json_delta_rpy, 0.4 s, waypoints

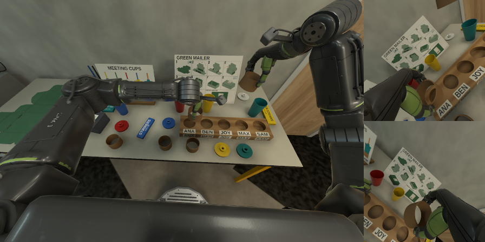R 527 -254 350, 0 -1 -100, 99 13 0, 63, tips 15 7 125, 24 85 126, 6 85 125, -10 43 56, -22 42 51. L 478 -41 195, 0 -2 -100, -98 21 0, 63, tips 16 -9 124, 24 -87 125, 6 -86 125, -10 -43 56, -22 -42 51. Base. Head 3 54. Camera 100 4 632, 58 3 -81, 5 -100 0

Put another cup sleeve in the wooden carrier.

{"right": {"position": {"x": -3.9, "y": -3.9, "z": 1.1}, "rotation": {"roll": 0.0, "pitch": -0.2, "yaw": -0.1}, "grip": 0.50, "thumb": {"thumb_x": 1.2, "thumb_y": 14.3, "thumb_z": -1.0}, "index": {"index_x": -0.5, "index_y": -6.9, "index_z": -0.1}, "middle": {"middle_x": -0.1, "middle_y": -7.2, "middle_z": -1.0}, "ring": {"ring_x": -0.1, "ring_y": 0.3, "ring_z": -0.2}, "little": {"little_x": 0.7, "little_y": -0.8, "little_z": 0.7}}, "left": {"position": {"x": -3.6, "y": -3.5, "z": 1.8}, "rotation": {"roll": 0.1, "pitch": -0.2, "yaw": -0.1}, "grip": 0.50, "thumb": {"thumb_x": 0.4, "thumb_y": -15.0, "thumb_z": -1.0}, "index": {"index_x": -0.3, "index_y": 8.8, "index_z": -0.1}, "middle": {"middle_x": -0.1, "middle_y": 7.8, "middle_z": -1.0}, "ring": {"ring_x": -0.2, "ring_y": -0.3, "ring_z": -0.1}, "little": {"little_x": 0.4, "little_y": 0.0, "little_z": -0.1}}, "base": {"forward": -0.3, "left": -0.3, "turn_left": 0.0}}
